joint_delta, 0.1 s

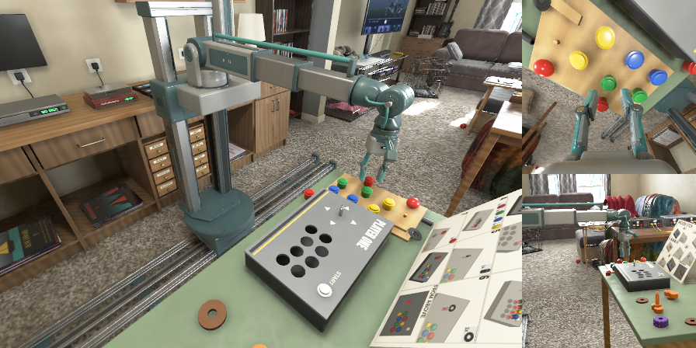R joints 0 88 154 154 0 -88 54, 817 1 84, 0 0 -100, -81 -59 0, 38. Torso joints 648. Base. Camera 1004 -672 513, -57 60 -57, 72 69 1

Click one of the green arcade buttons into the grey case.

R500495500500502505499500 B500500500
